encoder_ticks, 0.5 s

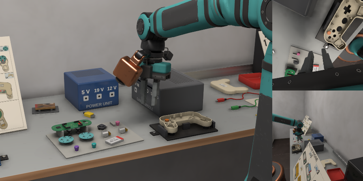R joints -4 -8 115 5 76 -129, 544 54 92, -7 8 -99, -75 -66 0, 24. Camera -591 572 542, 87 -37 -32, -39 -92 1
2003,1956,3361,2108,2917,579,24

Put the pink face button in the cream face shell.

1978,1989,3345,2186,2888,846,24
